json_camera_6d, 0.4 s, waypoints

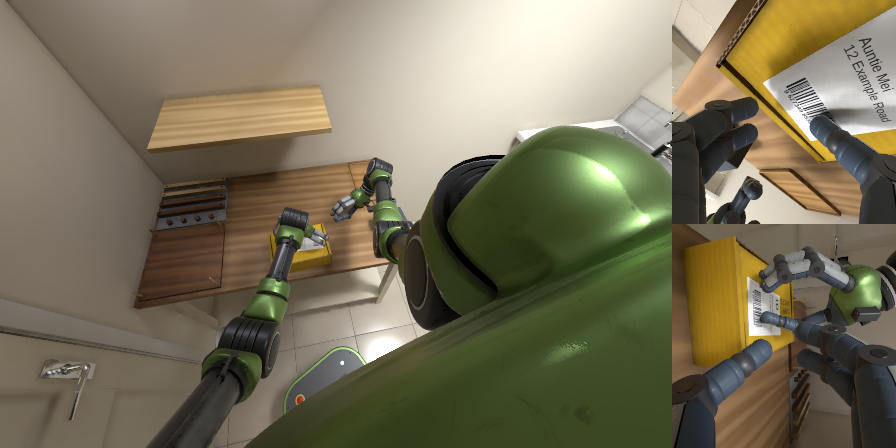R 4 -28 939, -78 62 -6, -28 -42 -86, 18, tips 0 -18 145, 12 17 147, -12 17 146. L -68 54 938, 48 37 80, -75 -30 59, 40, tips 0 29 146, 12 -28 146, -12 -28 147. Base. Head -37 56. Camera 918, 0 -55 -83
{"right": {"position": [0.004, -0.028, 0.939], "rotation": [0.562, 0.657, -0.503, -0.276, -0.424, -0.863], "gripper": 0.018, "thumb": [0.000, -0.018, 0.145], "index": [0.012, 0.017, 0.147], "middle": [-0.012, 0.017, 0.146]}, "left": {"position": [-0.068, 0.054, 0.938], "rotation": [-0.454, 0.880, -0.138, -0.753, -0.295, 0.589], "gripper": 0.040, "thumb": [0.000, 0.029, 0.146], "index": [0.012, -0.028, 0.146], "middle": [-0.012, -0.028, 0.147]}, "base": [0.000, 0.000, 0.000], "head": [-0.652, 0.982]}

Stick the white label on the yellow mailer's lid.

{"right": {"position": [0.004, -0.028, 0.939], "rotation": [0.563, 0.651, -0.508, -0.286, -0.424, -0.860], "gripper": 0.018, "thumb": [0.000, -0.019, 0.145], "index": [0.012, 0.017, 0.147], "middle": [-0.012, 0.016, 0.146]}, "left": {"position": [-0.048, 0.059, 0.934], "rotation": [-0.452, 0.880, -0.143, -0.750, -0.288, 0.596], "gripper": 0.042, "thumb": [0.000, 0.030, 0.146], "index": [0.012, -0.027, 0.146], "middle": [-0.012, -0.027, 0.147]}, "base": [0.000, 0.000, 0.000], "head": [-0.652, 0.983]}
